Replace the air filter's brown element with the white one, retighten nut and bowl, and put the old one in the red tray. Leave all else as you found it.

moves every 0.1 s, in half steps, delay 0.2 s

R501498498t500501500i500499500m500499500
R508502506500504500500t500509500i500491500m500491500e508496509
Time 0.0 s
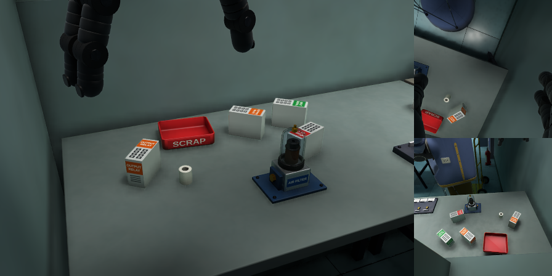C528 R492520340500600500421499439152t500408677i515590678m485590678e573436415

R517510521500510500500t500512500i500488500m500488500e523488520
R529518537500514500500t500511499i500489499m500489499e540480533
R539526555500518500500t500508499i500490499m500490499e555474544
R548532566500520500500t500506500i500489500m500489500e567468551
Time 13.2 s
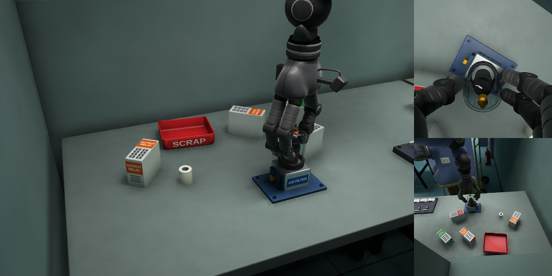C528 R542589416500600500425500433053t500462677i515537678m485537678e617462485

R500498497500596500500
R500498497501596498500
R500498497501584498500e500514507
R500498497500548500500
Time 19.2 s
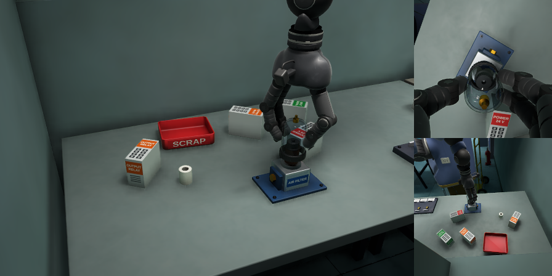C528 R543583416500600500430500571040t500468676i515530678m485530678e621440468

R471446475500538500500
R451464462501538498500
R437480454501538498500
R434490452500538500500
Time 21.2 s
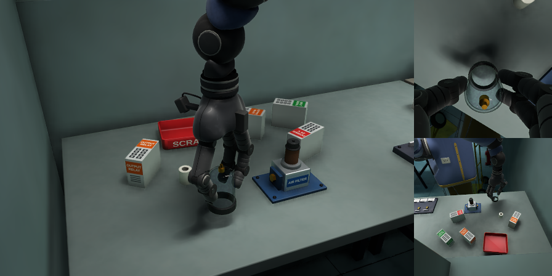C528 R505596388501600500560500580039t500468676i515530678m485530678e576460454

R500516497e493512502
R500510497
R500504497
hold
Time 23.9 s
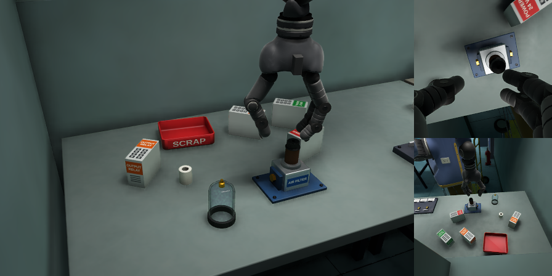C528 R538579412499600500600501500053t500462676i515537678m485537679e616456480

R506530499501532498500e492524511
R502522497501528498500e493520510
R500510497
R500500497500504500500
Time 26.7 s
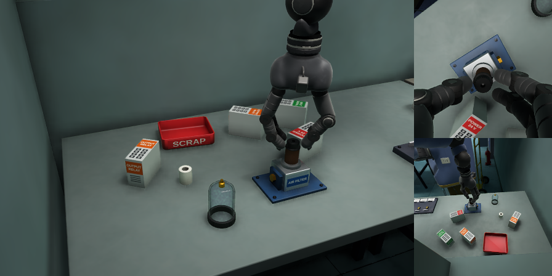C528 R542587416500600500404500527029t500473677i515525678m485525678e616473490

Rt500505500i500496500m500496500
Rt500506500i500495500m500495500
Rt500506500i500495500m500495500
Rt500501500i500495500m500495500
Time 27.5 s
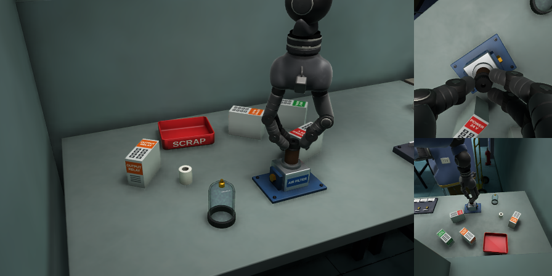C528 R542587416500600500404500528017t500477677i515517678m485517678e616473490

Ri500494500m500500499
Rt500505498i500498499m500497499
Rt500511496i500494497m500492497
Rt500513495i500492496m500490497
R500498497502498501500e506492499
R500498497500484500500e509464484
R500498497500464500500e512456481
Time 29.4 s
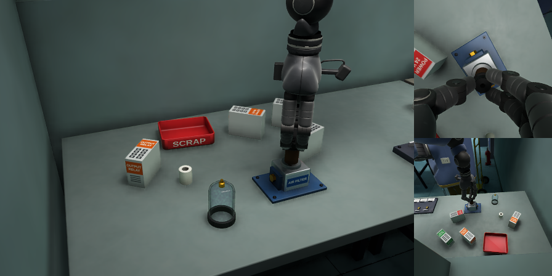C528 R543587416500600499486499401013t500479677i515513678m485515678e618460484

R498498496500402500500e500486490
R498498496500402500500
R499498494500402500500
R499498494502402501500e502488491
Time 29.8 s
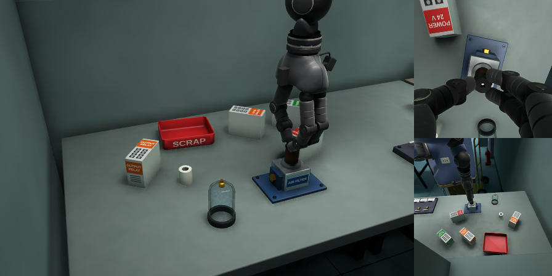C528 R543587416500600499556499417013t500479677i515513678m485515678e618457482

R499498494502402501500
R499498494500402500500e503486492
R499498494499402502500
R499498494499402502500e505488494
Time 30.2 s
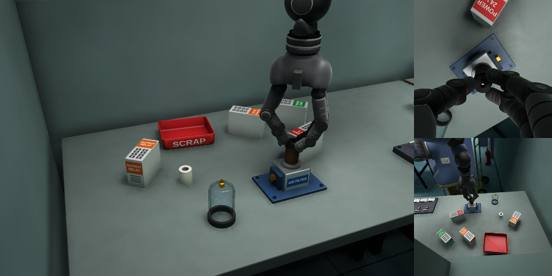C528 R542587416501600500597499475013t500479677i515513678m485515678e618454480

R501498496500402500500
R501498496500402500500e503488492
R501498496497402500500
R501498496497402500500e506490495
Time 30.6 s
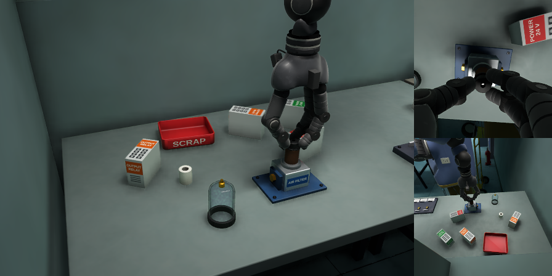C528 R542587416501600500589499546013t500479677i515514678m485515678e618451477

R501498496499402502500
R501498496500402500500e503488492
R501498496498402499500
R501498496498402499500e506488492
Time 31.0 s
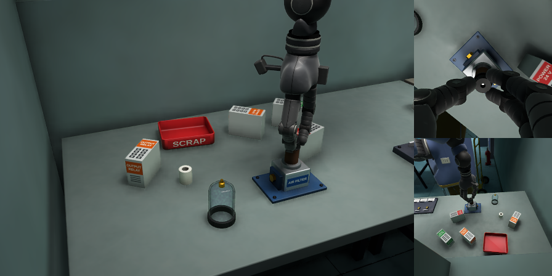C528 R542587416500600500535500594013t500479677i515514678m485515678e618448475

R502498497497402500500
R502498497497402500500e508488493
R501498498498402499500
R501498498500424500500
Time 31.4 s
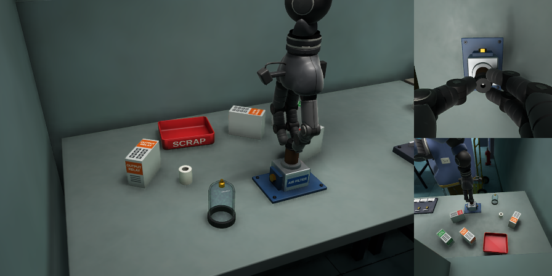C528 R542587416500600501463499593013t500479677i515514678m485515678e619445472

R501498498500462500500
hold
hold
Rt500511496i500490496m500490496
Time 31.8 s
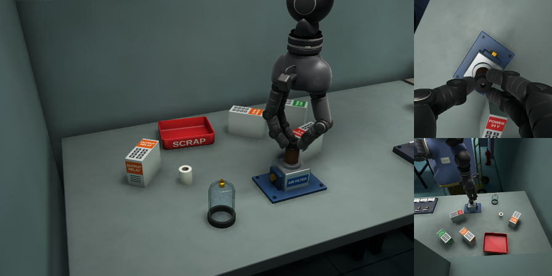C528 R542587416499600501421499562013t500479677i515514678m485515678e619443470

Rt500504499i500497499m500497499
R500498497498506499500t500499500i500501500m500501500
R500498497498514499500t500498500i500502500m500502500
R500498497501546498500t500497500i500504500m500503500
R500498497501580498500t500496500i500505500m500504500e498510509
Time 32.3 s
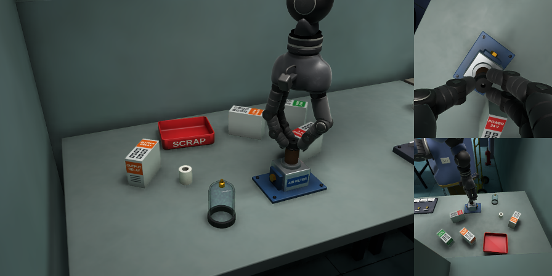C528 R542587416499600500422499562014t500478677i515514679m485516679e619443471

R500498497500594500500t500495500i500512500m500508500
R500498497502596501500t500498500i500509500
R500498497503596500500i500505500e498516513
R500498497501596498500
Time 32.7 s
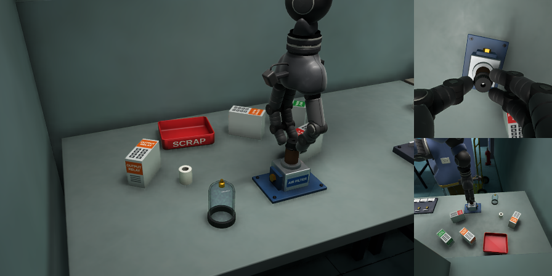C528 R542587416500600500461500592024t500474677i515520678m485521679e619445472

R498498496500596500500e500514513
R500498497500596500500
R502500497502596501500
R500500497503596500500e499516512
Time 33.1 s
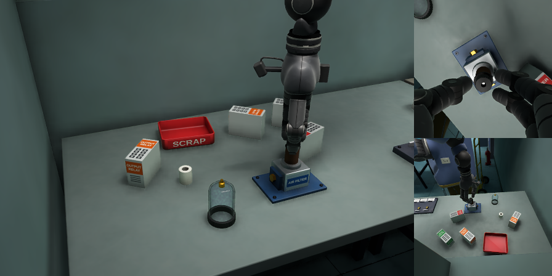C528 R542586416500600500531500595030t500473677i515526678m485525679e619448475

R500498497501596498500
R498496496500596500500e502514511
R500498497502596501500
R500500497503596500500
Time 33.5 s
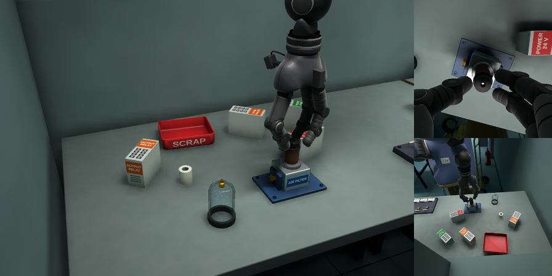C528 R542587416501600500586500551030t500473677i515526678m485525679e618451477

R500500497500596500500e500518513
R500498497500596500500
R501498496500596500500
R500498497501594498500e502516514
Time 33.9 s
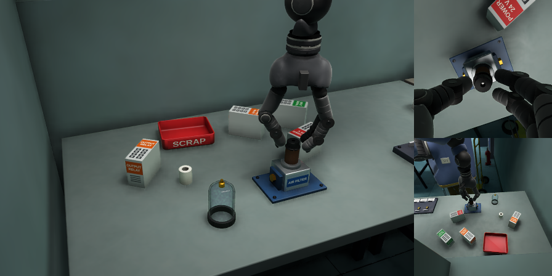C528 R542587416500600500598500482030t500473677i515526678m485525679e618454480

R500498497501596498500
R500498497503596500500e500510507
R500498497502596501500
R500498497500596500500
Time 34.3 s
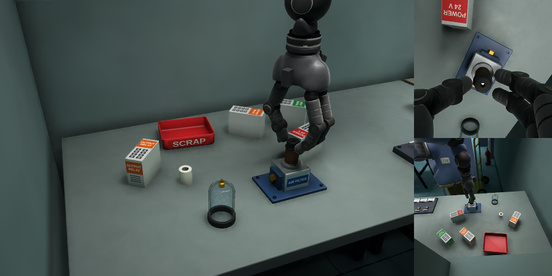C528 R542587416500600499562499422030t500473677i515526678m485525679e618457482

R500498497500596500500e502516511
R500498497501596498500
R501498496501596498500e500512507
R501498496500596500500
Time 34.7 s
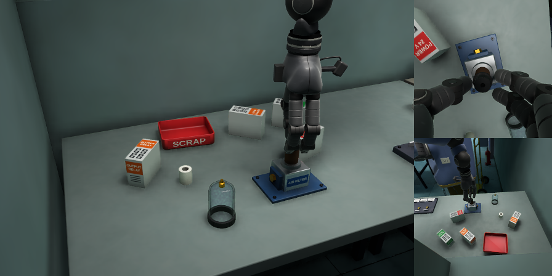C528 R542587416500600499495499400030t500473677i515526678m485525679e618460484

R500498497502596501500
R500500497503596500500e497514510
R500498497501596498500
R500498497500596500500e503514510
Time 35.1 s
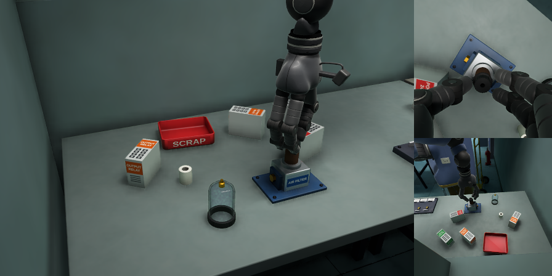C528 R543587416499600500431499428030t500473677i515526678m485525679e618463486

R500498497502596501500
R500498497502594501500e500512507
R498498496500584500500
R500498497500548500500
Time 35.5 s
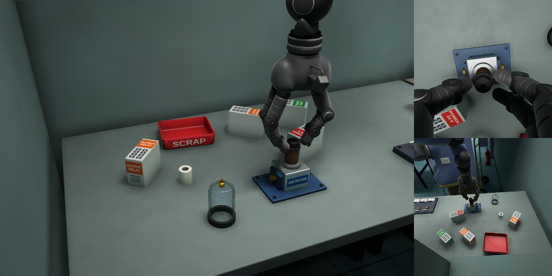C528 R543587416500600500400500491030t500473677i515526678m485525679e617465487

R500498497500516500500
hold
R500498497
Rt500506500i500494500m500494500
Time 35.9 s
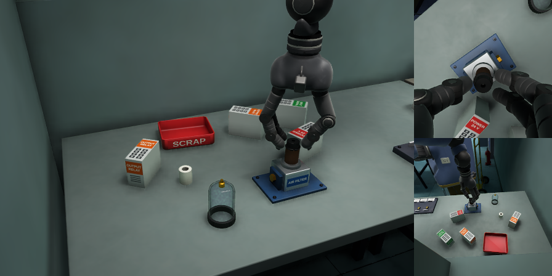C528 R542587416500600500405500531030t500473677i515526678m485525679e617467488

hold
Rt500506500i500494500m500494500
Rt500501500i500494500m500493500
Ri500494499m500493499
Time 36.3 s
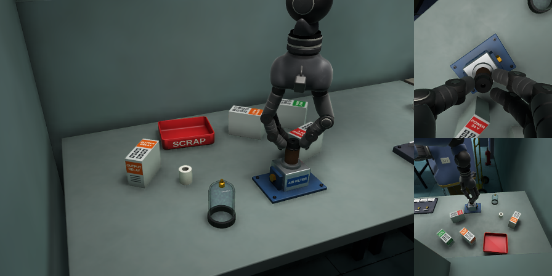C528 R542587416500600500405500530020t500478677i515521679m485521679e617467488

Ri500494499m500493499
Ri500494499m500499499
Ri500495500
Rt500506498i500498499m500495498
Rt500511496i500495497m500490497
R500498497500492500500t500513495i500493496m500489496
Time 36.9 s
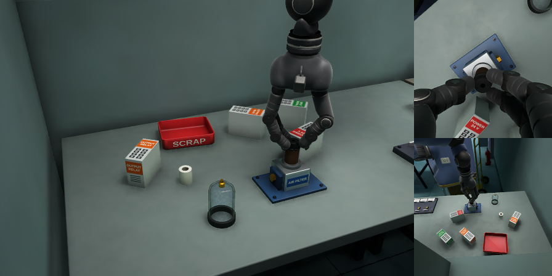C528 R542587416500600500405500530015t500477677i515514679m485516678e617467488

R500498497500466500500i500492497e504494498
R500498497500440500500i500492497
R500498497500420500500t500513495i500491496
R500498497500410500500t500514495i500489496m500488496e505492496
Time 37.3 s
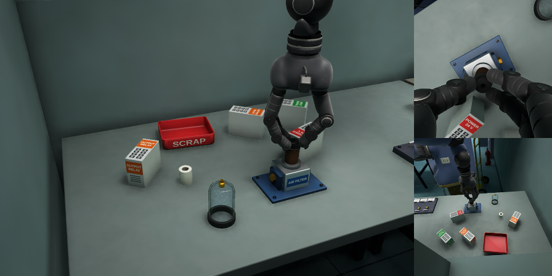C528 R542587416499600500401499514013t500479677i515514678m485515678e617466487

R500498497500408500500t500516494i500488495m500487495
R500496497501406498500e502490494
R500496497501406498500
R500498497500406500500e503488492
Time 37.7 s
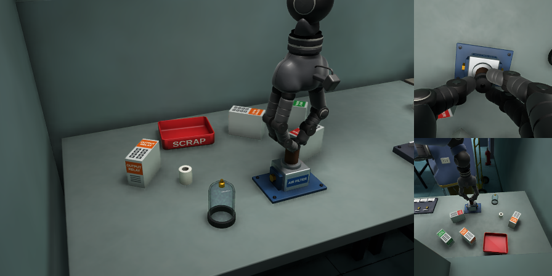C528 R542587416499600500413499450013t500479677i515514678m485515678e618464486

R500498497498406499500
R498498496500404500500
R498496496500404500500e502490494
R498496496500406500500
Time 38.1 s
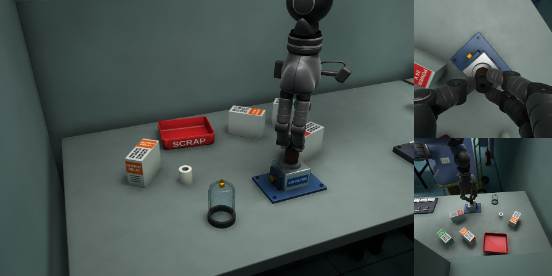C528 R543587416500600499467499406013t500479677i515514678m485514678e618461485

R498498496501406498500e499486492
R498496496500406500500
R499496494500406500500e502486491
R499496494500406500500
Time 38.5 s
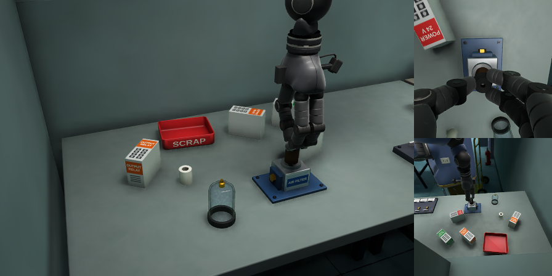C528 R543587416500600499536499407013t500479677i515514678m485514678e618459483

R499496494500404500500e502486491
R499496494499404502500
R499496494499406502500e504486491
R499496494500406500500
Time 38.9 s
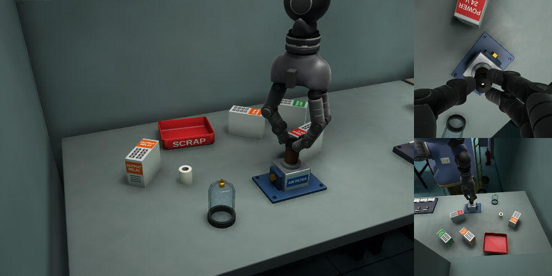C528 R542587416501600499588499453013t500479677i515514678m485514678e618456481

R499496494500404500500
R499496494499402502500e506490495
R501496496499402502500
R501498496499400502500e504486491
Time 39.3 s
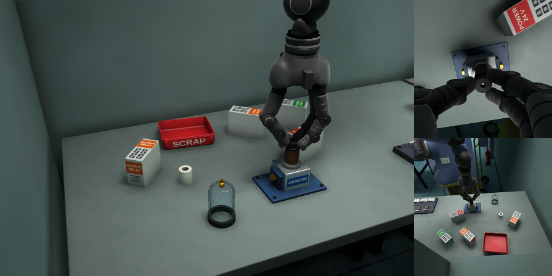C528 R542587416501600500598499521013t500479677i515514678m485515678e618453478

R501498496500400500500
R501496496500400500500
R501496496497402500500e508490493
R501496496497402500500
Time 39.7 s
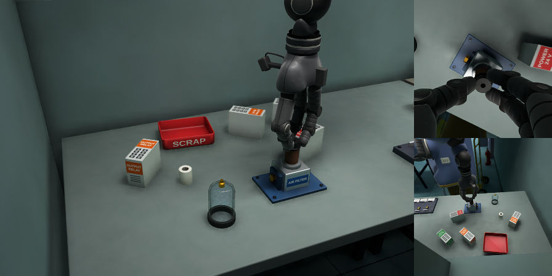C528 R542587416501600501558499582013t500479677i515514678m485515678e618449476

R502496497500402500500
R501494496500400500500e506488492
R501494496498400499500
R501494498498402499500e508488493
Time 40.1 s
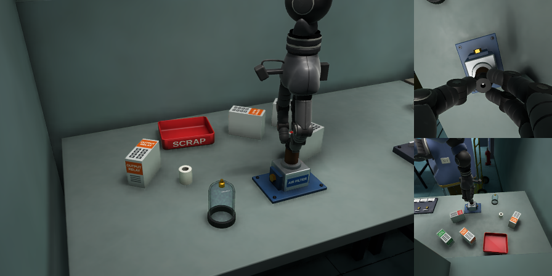C528 R542587416500600501488499599013t500479677i515514678m485515678e618446473

R501492498498404499500
R501492498498428499500
R500492497500464500500e507494498
Re506496499
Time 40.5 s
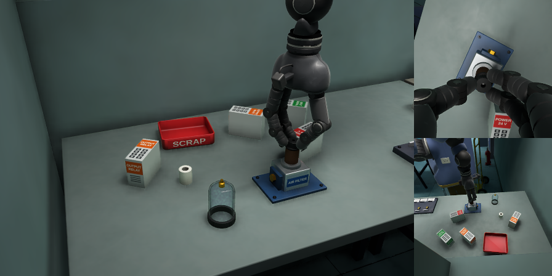C528 R542586416500600501426500567013t500480677i515515678m485515679e619443471

R500494497500500500500
hold
R500498497500500500500
hold
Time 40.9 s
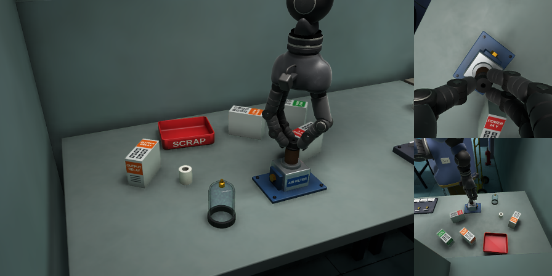C528 R542586416499600500420499560013t500480677i515515678m485515679e619443470

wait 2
R500494497t500509497i500492497m500492497
R500492497498502499500t500502500i500499500m500499500
R500492497498504499500t500499500i500501500m500501500
R501494498500512500500t500498500i500503500m500503500
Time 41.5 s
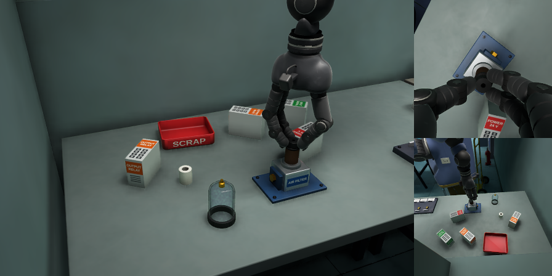C528 R542586416499600501420499560013t500479677i515515678m485515679e619443470

R500496497501546498500t500497499i500504499m500503499
R500498497501580498500t500494499i500509499m500508499e497514510
R500500497500594500500t500495500i500509500
R500502497500596500500t500499500i500506501e501516516
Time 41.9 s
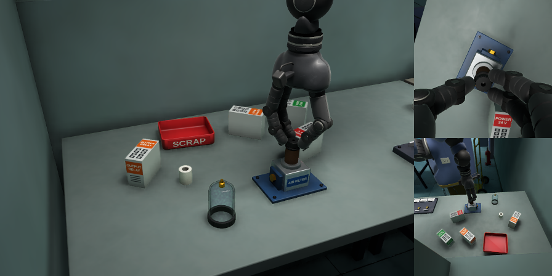C528 R542586416500600500437500578019t500476677i515518678m485518678e619444471

R501502498500596500500t500501500
R500500497503596500500
R501500496503596500500e498516513
R498498496500596500500
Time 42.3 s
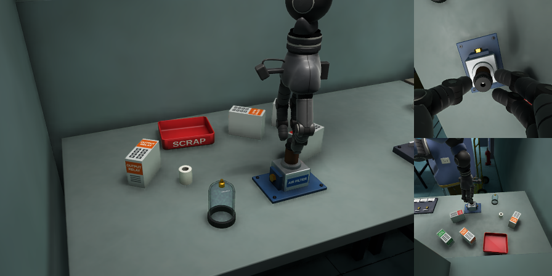C528 R543586416500600500504500600029t500473677i515525678m485525678e619447474

R500498497500596500500e502516514
R500498497500596500500
R501498496503596500500
R500498497503596500500e499514512
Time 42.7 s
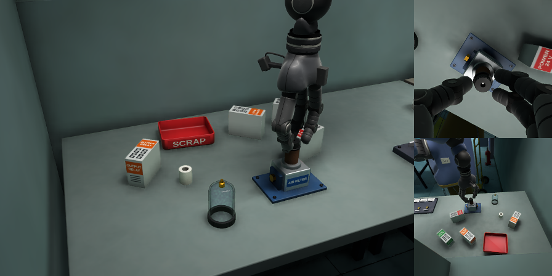C528 R542586416500600500569500573029t500474677i515525678m485525678e619450476

R500498497500596500500
R500498497500596500500e503516512
R500500497501596498500
R498498496503596500500e499514512
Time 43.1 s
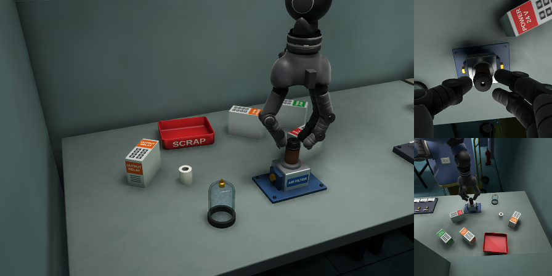C528 R543586416500600499600500509029t500474677i515525678m485525678e619453479

R500498497502594501500
R501498498500596500500e503516512
R500498497500596500500
R498498496501596498500
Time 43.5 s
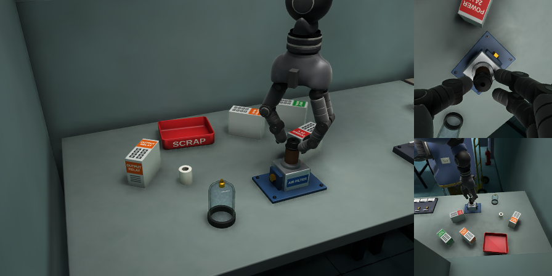C528 R543586416500600500581500442029t500474677i515525678m485525678e618456481

R501498496501596498500e500516510
R500498497501596498500
R500498497502596501500e503514510
R500498497502596501500
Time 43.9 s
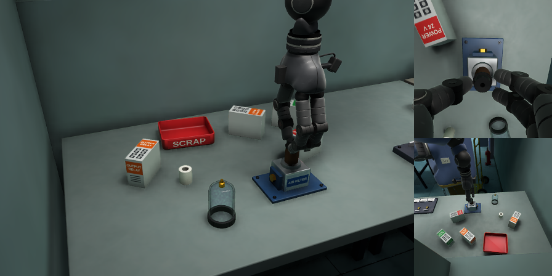C528 R543586416500600499523499403029t500474677i515525678m485525678e618459483

R500498497500596500500e501514508
R500498497500596500500
R500498497501596498500
R501500496501596498500e498514509
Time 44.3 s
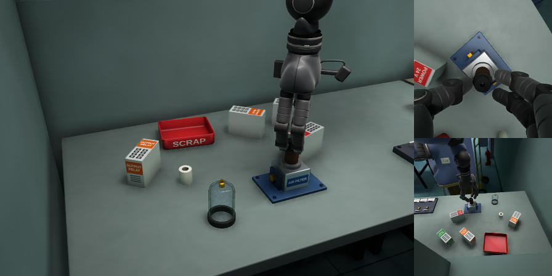C528 R542586416500600499453499412029t500474677i515525678m485525678e618461485

R500500497500596500500
R500498497502596501500e503512510
R500498497502596501500
R500498497500596500500e500514507
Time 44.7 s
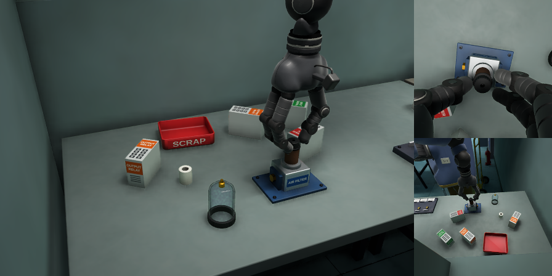C528 R542586416500600500407499464029t500474677i515525678m485525678e618464486

R500498497500584500500
R500496497501550498500
hold
hold
